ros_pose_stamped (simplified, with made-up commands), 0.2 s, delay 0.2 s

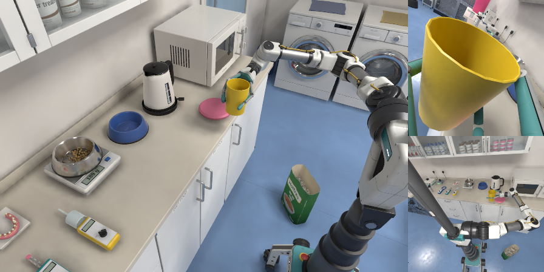R 591 -264 1093, 34 91 -25, 94 -35 -2, 47, tips 0 -69 201, 11 6 199, 0 7 198. Base. Camera 399 692 1798, 21 -70 -68, -96 -29 1
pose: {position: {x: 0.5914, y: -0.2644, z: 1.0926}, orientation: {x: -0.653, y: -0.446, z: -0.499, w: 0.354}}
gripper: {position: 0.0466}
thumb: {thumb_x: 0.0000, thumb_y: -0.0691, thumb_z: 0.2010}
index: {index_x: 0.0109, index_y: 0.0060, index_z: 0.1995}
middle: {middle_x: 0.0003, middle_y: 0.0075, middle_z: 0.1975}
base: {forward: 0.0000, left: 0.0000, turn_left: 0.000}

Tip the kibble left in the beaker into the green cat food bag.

pose: {position: {x: 0.5926, y: -0.2617, z: 1.0935}, orientation: {x: -0.655, y: -0.447, z: -0.497, w: 0.352}}
gripper: {position: 0.0310}
thumb: {thumb_x: 0.0000, thumb_y: -0.0516, thumb_z: 0.2028}
index: {index_x: 0.0092, index_y: -0.0015, index_z: 0.1980}
middle: {middle_x: 0.0070, middle_y: -0.0086, middle_z: 0.1928}
base: {forward: -0.0471, left: -0.0346, turn_left: -0.104}
